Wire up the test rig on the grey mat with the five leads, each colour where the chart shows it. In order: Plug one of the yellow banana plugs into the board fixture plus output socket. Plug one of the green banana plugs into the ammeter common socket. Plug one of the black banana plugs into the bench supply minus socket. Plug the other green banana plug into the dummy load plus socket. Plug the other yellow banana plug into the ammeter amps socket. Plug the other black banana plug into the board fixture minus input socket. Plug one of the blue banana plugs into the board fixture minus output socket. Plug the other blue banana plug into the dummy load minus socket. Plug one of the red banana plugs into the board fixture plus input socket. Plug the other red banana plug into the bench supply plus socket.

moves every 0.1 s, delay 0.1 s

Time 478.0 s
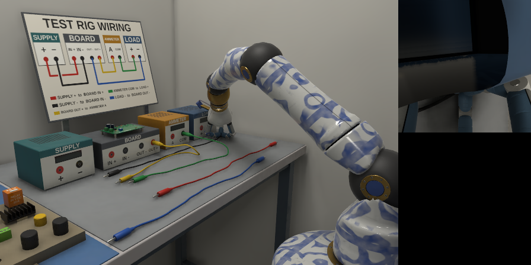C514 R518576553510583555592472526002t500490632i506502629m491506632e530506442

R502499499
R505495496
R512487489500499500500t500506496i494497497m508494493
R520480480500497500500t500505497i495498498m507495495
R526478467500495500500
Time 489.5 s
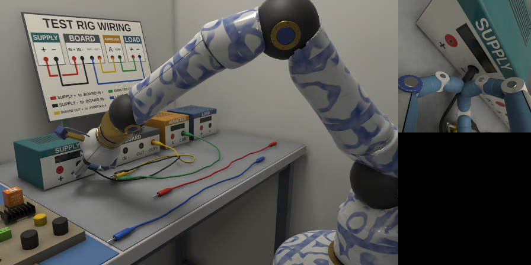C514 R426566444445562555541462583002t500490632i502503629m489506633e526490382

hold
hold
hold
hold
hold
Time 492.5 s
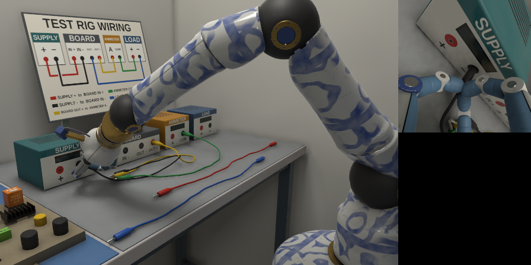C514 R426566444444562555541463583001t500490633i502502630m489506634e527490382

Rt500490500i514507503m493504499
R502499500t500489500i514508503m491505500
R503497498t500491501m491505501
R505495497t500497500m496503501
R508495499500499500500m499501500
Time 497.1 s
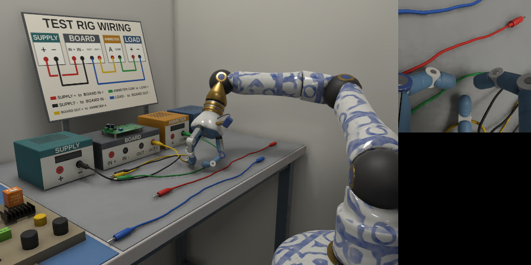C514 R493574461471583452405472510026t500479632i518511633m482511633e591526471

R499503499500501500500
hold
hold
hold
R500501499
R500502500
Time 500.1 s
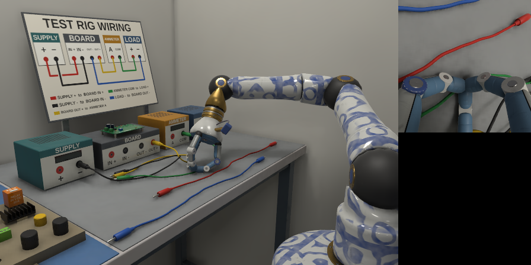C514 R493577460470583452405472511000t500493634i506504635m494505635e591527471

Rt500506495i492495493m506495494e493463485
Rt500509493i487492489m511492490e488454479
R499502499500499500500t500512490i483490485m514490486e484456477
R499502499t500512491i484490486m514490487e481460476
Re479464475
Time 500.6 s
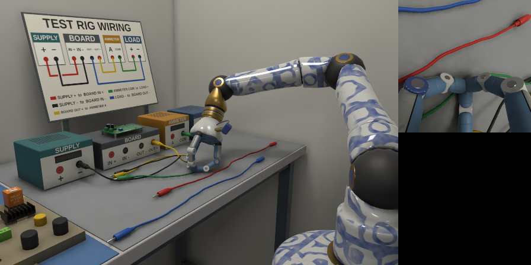C514 R493577460471583452405472511000t500495635i506504635m494505635e587510464

Re476467474
Re474471474
R499503500e473476475
R499503500500500499500e472480476
Rm514490488e472484477
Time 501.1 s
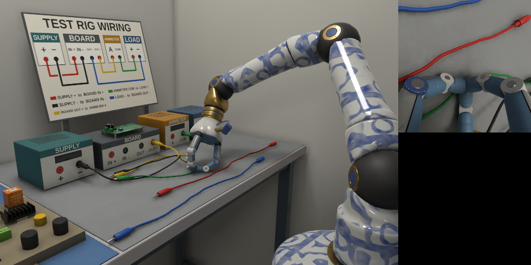C514 R493577460470582452405472510000t500495634i505504635m495505635e575494450

Ri484490487e472487478
Re473490480
Re480494486
hold
hold
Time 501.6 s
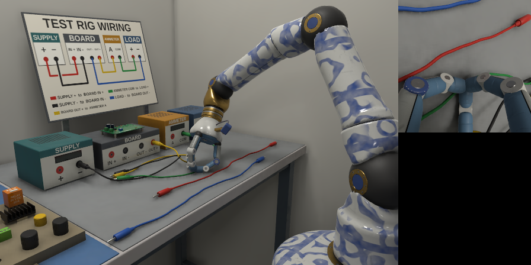C514 R493577460470583452405472511000t500495634i505504636m495505635e562487440

hold
R500498500
R502492500500500500500
R507484500t500511492i486491488m513491489
R513479500t500508494i489493491m509493492
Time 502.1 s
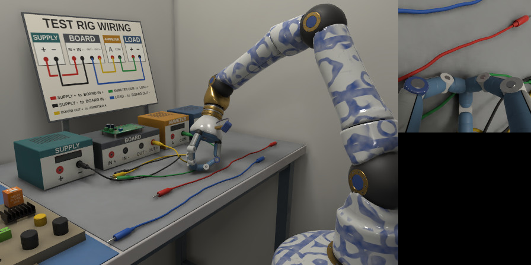C514 R494575460470583452405472511000t500495635i505504636m494505635e562487438

R522484500t500507495i490494492m508494493
R529492500
R533497500
R533500500
R534501500
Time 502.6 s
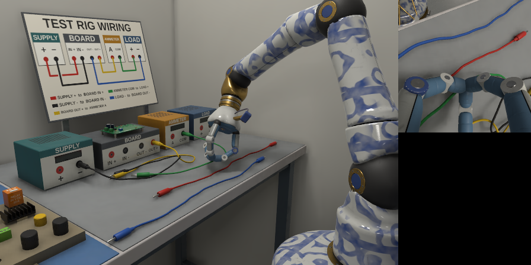C514 R507569460470583453405472511000t500494635i506504636m494505635e568482432

R533503500
R527508500
R520513500
R513513500
R507509500
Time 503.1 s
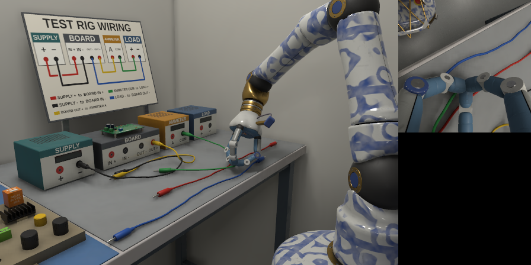C514 R521573460470583452405472511000t500494635i506504636m494505635e573480429

hold
R501502500
hold
R500500500
hold
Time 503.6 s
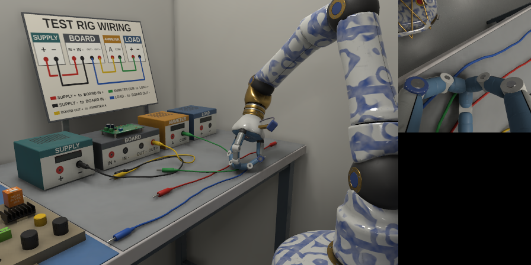C514 R522575460470583452405472511000t500494635i506504636m494505635e573480430

hold
R498495500
R495489500
R490480500
R487472501
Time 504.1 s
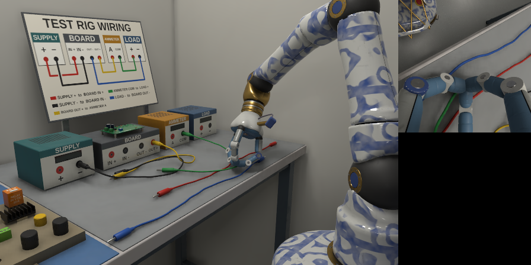C514 R521572460471583452405472511000t500494635i506504636m494505635e573480429

R484466501
R484465500t500508495m509493493
R486464501t500509494i488493491m510493492
R491463502i487492490m511492491
R498463503t500510493i486491489m512491490
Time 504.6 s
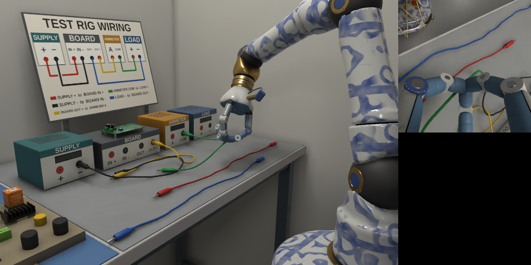C514 R513554460471583453404472511000t500495635i506504636m494505635e572478424

R506466505t500511492i485491487m513491488
R517480510t500512491i484490486m514490487
R524499513
R526515513
R523526511t500511492i486491488m513491489
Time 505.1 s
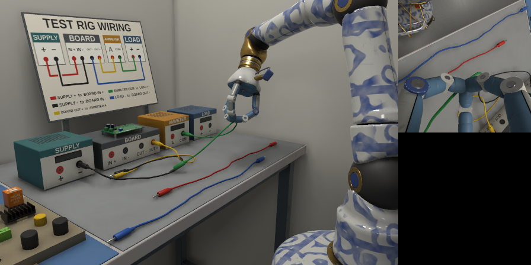C514 R520544465470583452405472511000t500495635i505504636m494505635e573477423

R519532510t500508494i489493491m509493492
R515534509t500508495i490493492m509493493
R513536509t500509494i488493491m510493492
R511536508t500509493i487492489m511492490
R509533507t500510492i486491488m512491489
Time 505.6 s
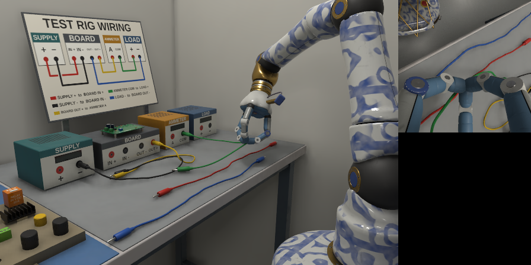C514 R529562470470582452405472511000t500494635i506504636m494505635e575480429

R508528505t500511492i485491487m513491488
R506519504t500512491i484490486m514490487
R504512503t500509494i487492490m511492491
Rt500507495i490494492m508494493
hold
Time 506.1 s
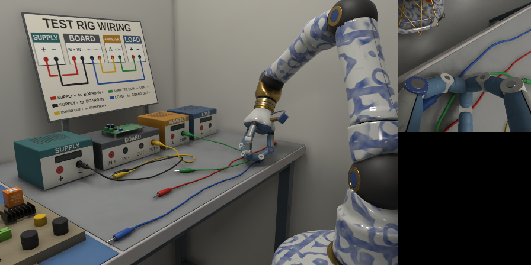C514 R532573472470582452405472511000t500495635i506504636m494505635e576483435

hold
R500500500
Ri490494492
Rt500502496i495497494m503497495
Rt500492498i505502496m494502497
Rt500485500i512506497m488505498
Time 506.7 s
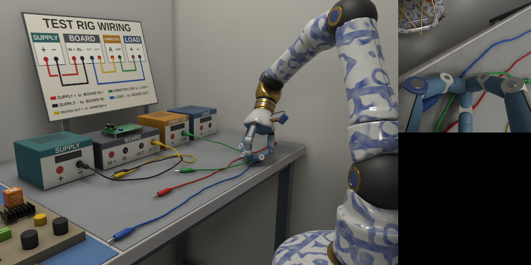C514 R532573472471583452405472511000t500494634i506504635m494505634e576483436

Rt500486501m489506499
Rt500491499i509505500
Rm496502500
Rt500499499
hold
hold
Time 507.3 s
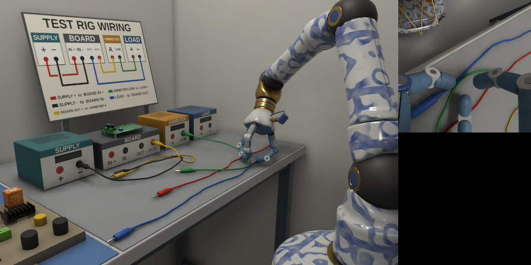C514 R532573472471583452405472511026t500479633i518510632m482510633e576483436

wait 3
R500498500
R500496500
R502491502
R501487505500501500500
R489481503500504500500
R473477499500508500500
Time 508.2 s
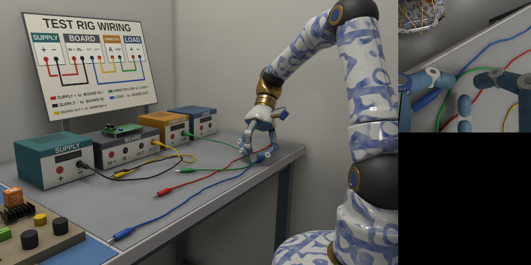C514 R532569473470583452405472511026t500479633i518510632m482510633e576482435

R457483491500513500500
R448493485500518500500
R445499481500521500500
R448502480500522500500
R456505483500523500500
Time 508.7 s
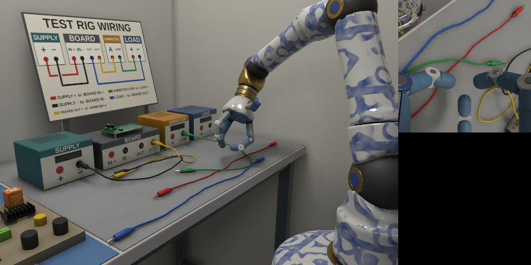C514 R510563468460583461410473535026t500479633i518510632m482510633e571479428

R466507487501522501500
R479509492501517501500
R489509496500512501500
R496506499500506500500
hold
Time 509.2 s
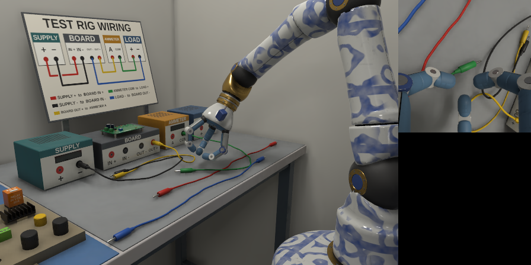C514 R495567463449583477426472561026t500479633i518510632m482510633e569477421

hold
hold
R499501499500498500500
R498504498500495501500
R496508497500491501500
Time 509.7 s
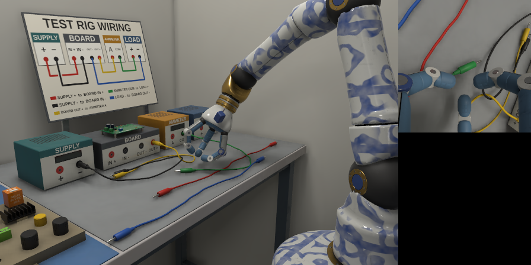C514 R494568463450583477426472561026t500479633i518510632m482510633e568477421

R495511496500489500500
R494512496500490500500
R495512497499492500500
R497510498
R497508498500499500500
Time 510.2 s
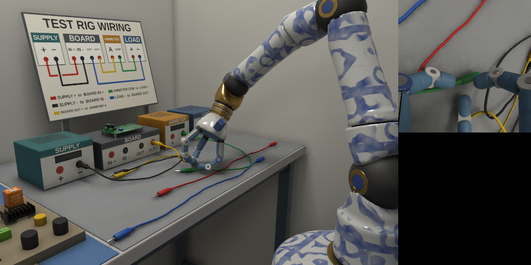C514 R492574461454583468417472549026t500479633i518510632m482510633e566480428

R498505498
R499503499
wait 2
R500500500
hold
Rt500504500i498499500m503499500
R500502501t500506500i496498500m504498500
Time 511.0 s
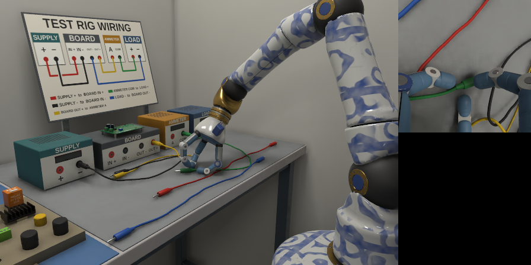C514 R491576460454583469417472549026t500479633i518510632m482510633e565481429

R500504502m504498500
R499504502t500504500i496498500m504497500
R499505501t500504500i496498500m504497500
Rt500504500i496498500m504497500
Rt500505500i496497500m504497500
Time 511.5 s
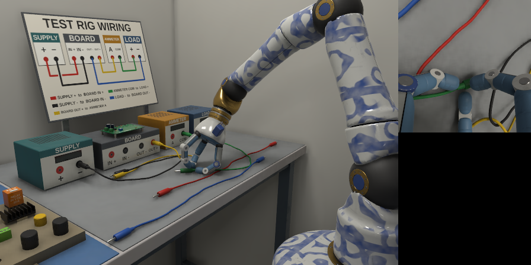C514 R491576460454583468417473549015t500484633i513508633m487508633e565481430

Rt500505500i496497500m504497500
R498504501t500500499i499500500m504497500
Rt500502498i497498498m502498498
Rt500505497i494497497m505496496
Ri494497497
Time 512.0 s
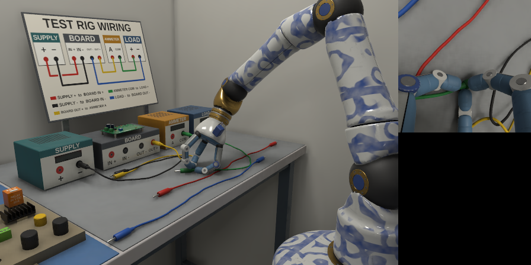C514 R491576461454583469417472549010t500486633i512506632m490506634e565481430

Rt500505498
R499502500
R499496500
R500487500
R502473504500504501500i498499500m504497497
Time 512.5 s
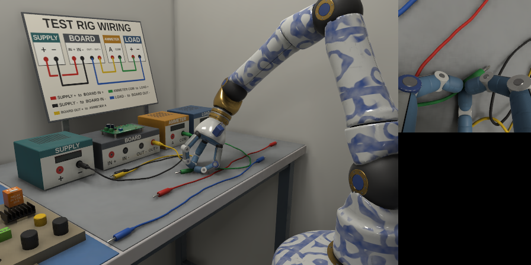C514 R491576461454583469417472549003t500489632i507504630m492505632e565481429

R505464512500510501500t500504498i498499499m505496496
R510467529500516500500i497499499m506496496
R515476546499522500500t500505497i497498498m507495495
R519488558499525501500t500505497i496498498m508495494
R520496560500526501500t500506496i495497497m509494493
